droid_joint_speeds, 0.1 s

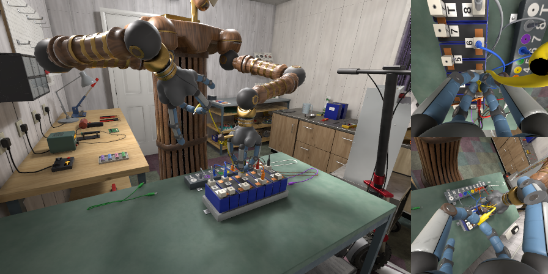R joints 85 88 -87 110 133 -85 12, 505 -359 387, -17 69 -71, 98 22 -2, 6, tips 0 -13 162, 116 0 177, 0 13 161, -115 0 177. L joints 6 80 -100 96 78 -82 122, 561 -161 137, 1 0 -100, -86 -51 -1, 6, tips 0 12 179, 14 1 179, 0 -13 179, -12 -1 180. Torso joints 438. Base. Camera 1030 -773 529, -71 62 -33, 65 76 1

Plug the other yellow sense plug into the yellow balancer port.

[0.01, 0.00, 0.00, 0.02, 0.00, 0.01, 0.00, 1.00, 0.000, 0.000, 0.000, 0.000, 0.000, 0.000, 0.000, 0.000, 0.000, 0.000, 0.000, 0.000, 0.01, 0.02, 0.03, 0.03, 0.01, -0.03, 0.01, 1.00, 0.000, 0.000, 0.000, 0.000, 0.000, 0.000, 0.000, 0.000, 0.000, 0.000, 0.000, 0.000, 0.002, 0.000, 0.000, 0.00]
